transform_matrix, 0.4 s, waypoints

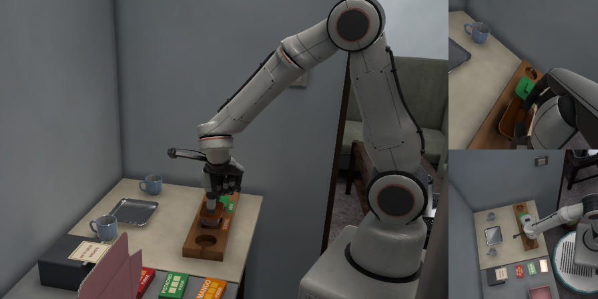R 546 -21 77, -4 4 -100, 44 -90 -5, 15, tips 24 40 155, 25 88 157, 9 64 88, -14 61 80, -31 59 72. Base. Camera -96 914 708, 51 -78 -37, -83 -56 4
matrix: 0.900 0.435 -0.037 0.546 0.436 -0.899 0.036 -0.021 -0.018 -0.049 -0.999 0.077; gripper: 0.015; thumb: 0.024 0.040 0.155; index: 0.025 0.088 0.157; middle: 0.009 0.064 0.088; ring: -0.014 0.061 0.080; little: -0.031 0.059 0.072
base: 0.000 0.000 0.000

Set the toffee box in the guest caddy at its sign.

matrix: 0.892 0.448 -0.067 0.546 0.453 -0.884 0.118 -0.024 -0.006 -0.136 -0.991 0.054; gripper: 0.000; thumb: 0.025 0.048 0.152; index: 0.026 0.082 0.154; middle: 0.009 0.063 0.089; ring: -0.014 0.062 0.079
